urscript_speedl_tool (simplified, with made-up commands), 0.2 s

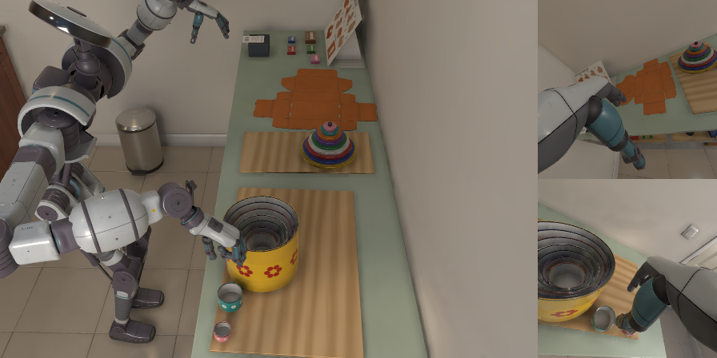R -146 1153 975, 1 100 1, 96 0 -29, 38, tips 21 17 154, 21 98 155, 9 55 93. L -270 1003 2048, 0 100 0, -95 0 -33, 119, tips 21 14 152, 30 -130 154, 6 -130 154. Base. Camera 1373, -1 66 75, 100 2 0

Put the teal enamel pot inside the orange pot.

right: speedl(in_tool([-0.009, -0.005, 0.195, 0.00, 0.00, 0.00]), a=5)
right: rq_move(173)
right: set_thumb([0.000, 0.000, 0.000])
right: set_index([0.000, 0.000, 0.000])
right: set_middle([0.000, 0.000, 0.000])
left: speedl(in_tool([0.000, 0.000, 0.000, 0.00, 0.00, 0.00]), a=5)
left: rq_move(0)
left: set_thumb([0.000, 0.000, 0.000])
left: set_index([0.000, 0.000, 0.000])
left: set_middle([0.000, 0.000, 0.000])
set_base([0.000, 0.000, 0.00])
